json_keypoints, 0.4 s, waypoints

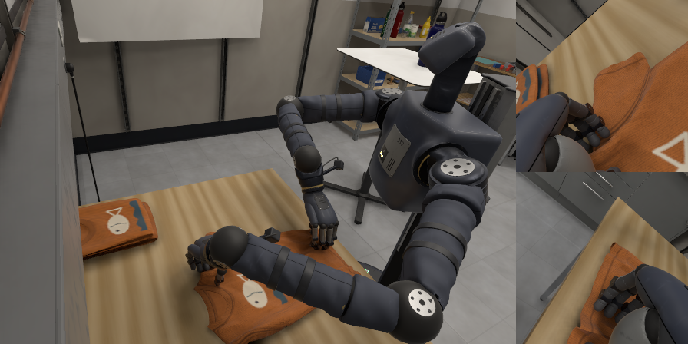R 312 160 16, 0 0 -100, -46 89 0, 36, tips 14 18 125, 21 70 126, 4 70 125, -13 68 122, -28 69 109. L 585 299 16, 0 0 -100, -46 89 0, 33, tips 15 -22 125, 21 -71 125, 4 -69 125, -13 -68 122, -28 -69 109. Base. Camera 545 794 637, -5 -83 -55, -99 0 11
{"right": {"points": [312.2, 159.6, 136.1, 324.9, 134.6, 16.1, 299.2, 184.6, 16.1], "thumb": [14.4, 18.4, 124.8], "index": [21.0, 69.7, 125.5], "middle": [4.3, 69.7, 125.0], "ring": [-12.7, 68.4, 121.9], "little": [-27.6, 68.6, 109.0]}, "left": {"points": [585.3, 299.1, 136.2, 573.3, 322.8, 16.2, 597.4, 275.7, 16.2], "thumb": [14.9, -22.0, 124.6], "index": [20.9, -71.0, 125.1], "middle": [4.2, -68.6, 125.0], "ring": [-12.6, -68.0, 121.9], "little": [-28.0, -69.2, 109.1]}, "base": [0.0, 0.0, 0.000]}

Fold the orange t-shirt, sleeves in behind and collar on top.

{"right": {"points": [309.1, 163.0, 134.1, 318.9, 146.0, 14.1, 301.1, 180.9, 14.1], "thumb": [15.3, 28.5, 124.9], "index": [21.0, 60.6, 125.6], "middle": [4.3, 61.6, 125.4], "ring": [-12.7, 58.7, 121.9], "little": [-27.7, 60.5, 109.0]}, "left": {"points": [582.4, 302.8, 136.0, 575.2, 320.9, 16.0, 593.0, 286.3, 16.1], "thumb": [14.9, -30.1, 124.6], "index": [20.9, -64.7, 125.1], "middle": [4.2, -60.7, 125.0], "ring": [-12.6, -58.2, 121.9], "little": [-27.4, -61.2, 109.1]}, "base": [0.1, 0.0, 0.002]}
